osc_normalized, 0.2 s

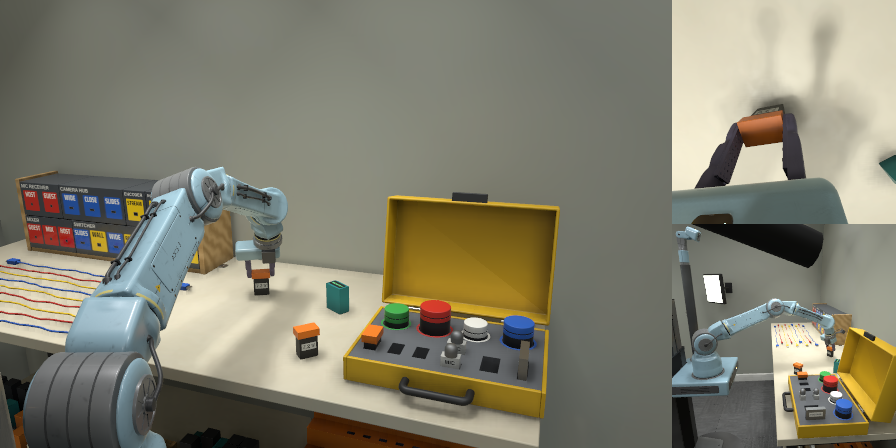R 791 181 60, 30 17 -94, 50 -87 0, 44. Base. Camera -336 -465 544, 89 37 -27, 38 -93 -2

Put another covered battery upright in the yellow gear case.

[-0.028, -0.048, 0.125, 0.000, 0.000, 0.016, 0.04, 0.000, 0.000, 0.000]
